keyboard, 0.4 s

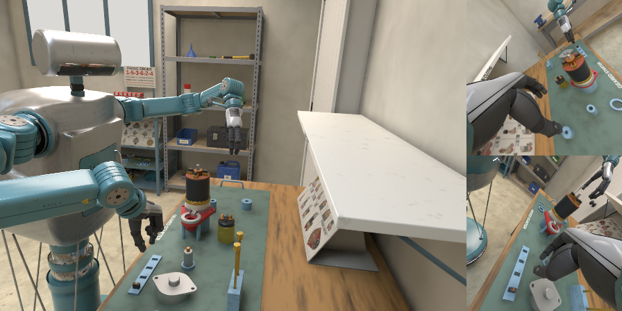R -189 421 616, 0 100 1, 41 -1 91, 8, tips 15 31 125, 16 63 126, 6 43 74. L 6 279 998, 1 100 0, -19 0 98, 71, tips 16 -4 124, 24 -90 125, 7 -90 125. Base. Camera 1327, 1 30 96, 100 -4 0

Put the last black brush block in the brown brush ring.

R> a14 f25 s35 q12
